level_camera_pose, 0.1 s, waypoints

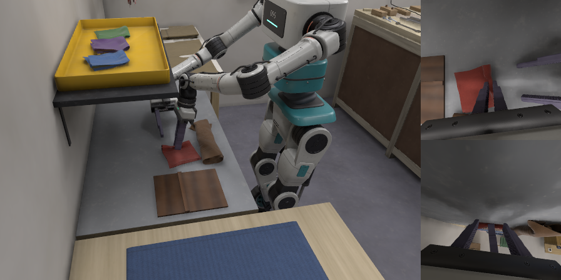R -148 733 1132, 24 47 -85, 96 0 27, 70. L -118 739 1049, -20 97 -17, -30 10 95, 12. Base. Camera 756, 1 56 83, 100 -1 0
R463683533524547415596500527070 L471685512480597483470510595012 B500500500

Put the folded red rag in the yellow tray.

R463683533524549416596499527070 L471685512479597484470509595003
